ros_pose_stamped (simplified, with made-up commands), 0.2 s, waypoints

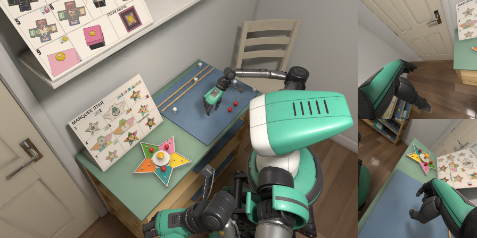R 329 -354 88, 2 1 -100, 61 79 1, 25, tips 15 19 124, 16 74 125, 6 43 74, -10 40 66, -22 39 59. L 382 371 427, 0 0 -100, -99 -16 0, 96, tips 15 12 123, 21 -106 124, 4 -106 125, -13 -107 122, -28 -104 102. Base. Camera 317 569 1158, 13 -61 -78, -98 -20 0
right_pose: {position: {x: 0.3294, y: -0.3535, z: 0.0882}, orientation: {x: 0.324, y: 0.946, z: 0.006, w: 0.006}}
right_gripper: {position: 0.0245}
right_thumb: {thumb_x: 0.0150, thumb_y: 0.0192, thumb_z: 0.1239}
right_index: {index_x: 0.0155, index_y: 0.0740, index_z: 0.1251}
right_middle: {middle_x: 0.0062, middle_y: 0.0434, middle_z: 0.0741}
right_ring: {ring_x: -0.0098, ring_y: 0.0405, ring_z: 0.0659}
right_little: {little_x: -0.0216, little_y: 0.0391, little_z: 0.0593}
left_pose: {position: {x: 0.3815, y: 0.3707, z: 0.4274}, orientation: {x: 0.763, y: -0.647, z: 0.001, w: 0.001}}
left_gripper: {position: 0.0960}
left_thumb: {thumb_x: 0.0150, thumb_y: 0.0120, thumb_z: 0.1231}
left_index: {index_x: 0.0211, index_y: -0.1057, index_z: 0.1242}
left_middle: {middle_x: 0.0040, middle_y: -0.1062, middle_z: 0.1253}
left_ring: {ring_x: -0.0125, ring_y: -0.1069, ring_z: 0.1215}
left_little: {little_x: -0.0281, little_y: -0.1044, little_z: 0.1022}
base: {forward: 0.0000, left: 0.0000, turn_left: 0.000}

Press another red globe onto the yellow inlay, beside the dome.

right_pose: {position: {x: 0.2882, y: -0.3932, z: 0.0873}, orientation: {x: 0.295, y: 0.956, z: 0.000, w: -0.001}}
right_gripper: {position: 0.0243}
right_thumb: {thumb_x: 0.0151, thumb_y: 0.0186, thumb_z: 0.1240}
right_index: {index_x: 0.0154, index_y: 0.0746, index_z: 0.1249}
right_middle: {middle_x: 0.0061, middle_y: 0.0433, middle_z: 0.0740}
right_ring: {ring_x: -0.0098, ring_y: 0.0405, ring_z: 0.0660}
right_little: {little_x: -0.0214, little_y: 0.0392, little_z: 0.0593}
left_pose: {position: {x: 0.3815, y: 0.3709, z: 0.4269}, orientation: {x: 0.763, y: -0.647, z: 0.001, w: 0.001}}
base: {forward: -0.0001, left: 0.0000, turn_left: 0.000}
